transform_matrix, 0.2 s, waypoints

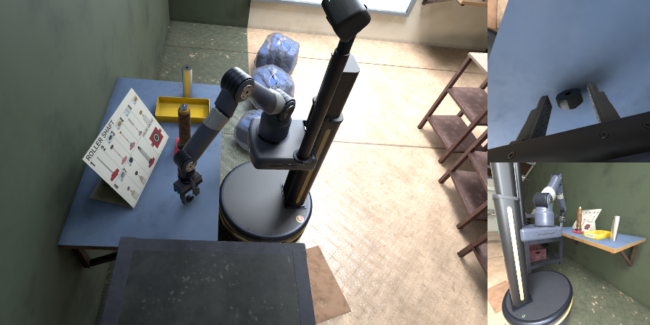R 445 336 747, -7 7 -100, 73 68 -1, 53. Base. Camera 402 1119 1938, -13 -63 -77, -99 7 11
matrix: -0.676 0.734 -0.068 0.445 0.731 0.679 0.065 0.336 0.094 -0.005 -0.996 0.747; gripper: 0.053
base: 0.000 0.000 0.000

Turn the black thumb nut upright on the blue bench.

matrix: -0.665 0.735 0.131 0.444 0.719 0.678 -0.150 0.337 -0.199 -0.006 -0.980 0.746; gripper: 0.050
